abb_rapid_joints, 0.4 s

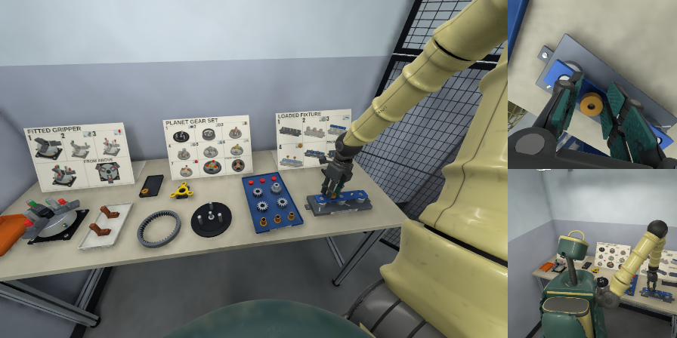R joints 160 31 -29 125 144 26 -9, 479 -550 83, -1 1 -100, 6 -100 -1, 35. Torso joints 653. Head -24 40. Camera 128 -37 651, 70 -31 -64, -41 -91 0
MoveAbsJ [159.6,31.3,-29.0,125.2,143.5,25.8,-9.2], vmax, fine, tool0;
g_MoveTo 34.6;
Set_torso [652.6];
Set_head [-24.1,40.0];

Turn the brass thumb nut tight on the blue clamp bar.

MoveAbsJ [162.0,31.4,-33.0,127.9,142.9,24.2,-11.1], vmax, fine, tool0;
g_MoveTo 32.7;
